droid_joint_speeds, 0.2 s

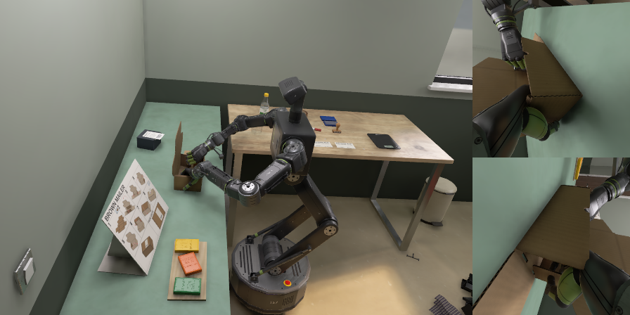R joints 53 42 -70 108 18 -42 -18, 572 -98 39, 82 -17 -55, 20 98 -1, 0, tips 14 34 108, 20 47 107, 6 47 65, -10 43 56, -22 42 51. L joints 69 45 -79 97 74 -42 -49, 558 120 21, 54 6 -84, -3 100 5, 12, tips 14 -31 124, 20 -57 124, 4 -58 123, -12 -57 121, -27 -59 109. Torso joints 402. Base. Camera 457 1695 1130, -8 -86 -50, -100 4 9

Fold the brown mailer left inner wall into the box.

[0.00, 0.00, 0.00, 0.00, 0.00, 0.00, 0.00, 1.00, 0.000, 0.000, 0.000, 0.000, 0.000, 0.000, 0.000, 0.000, 0.000, 0.000, 0.000, 0.000, 0.000, 0.000, 0.000, 0.02, 0.05, 0.07, 0.01, 0.19, 0.00, -0.16, 0.91, 0.002, -0.005, -0.005, 0.000, 0.000, 0.000, 0.000, 0.000, 0.000, 0.000, 0.000, 0.000, 0.000, 0.000, 0.000, 0.001, 0.000, 0.000, 0.00]
